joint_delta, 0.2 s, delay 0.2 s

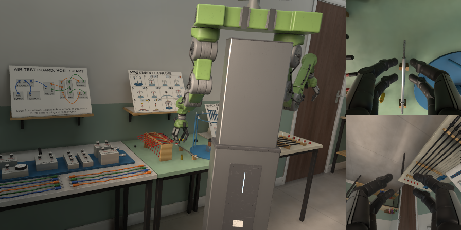R joints 43 -5 60 89 115 154 13, 428 -519 439, 35 -31 -88, 53 84 -9, 39, tips 18 -28 147, 18 27 146, -18 27 146, -18 -27 146. L joints 7 2 42 36 151 97 -97, 520 254 73, -1 0 -100, 50 -86 0, 21, tips 18 19 147, 18 -18 146, -18 -18 146, -18 19 147. Torso joints 809. Base. Camera -1236 337 639, 98 -1 -22, 0 -100 7

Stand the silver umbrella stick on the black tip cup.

R499501500500500500500500t500500500i500501501m500501501r500499501 L506561434465527443517501t500500500i500500500m500500500r500500500 B500500500
